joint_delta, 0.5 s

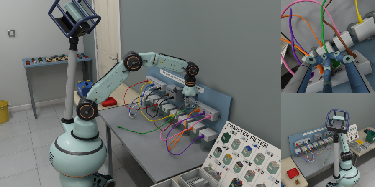R joints 22 30 66 5 72 -49, 541 -215 237, 4 0 -100, 90 44 4, 0, tips 0 -5 147, 8 5 145, -6 0 142. Torso joints 215. Base. Camera -396 -1257 871, 46 81 -37, 87 -49 0

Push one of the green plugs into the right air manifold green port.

R498508486500505503557t500540462i459476448m537481456 B500500500
